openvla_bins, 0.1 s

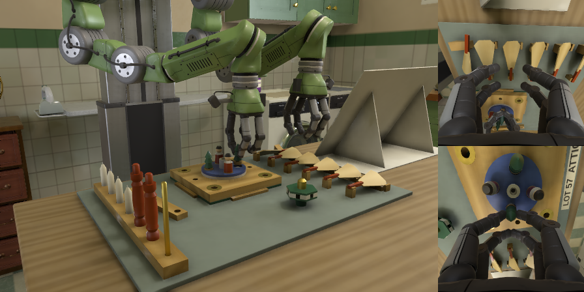R 62 10 847, 1 97 25, -41 -22 88, 12, tips 18 -14 146, 18 15 146, -18 5 142, -18 -5 142. L 221 -38 912, -4 97 22, 54 21 -82, 38, tips 18 27 147, 18 -27 147, -18 -27 147, -18 27 147. Base. Camera 309, -1 -97 -25

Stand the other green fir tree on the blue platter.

128 129 128 128 128 128 0 128 127 129 128 129 129 128 129 129 128 127 129 128 128 128 128 128 128 77 128 128 128 128 128 128 128 128 128 128 128 128 128 128 128
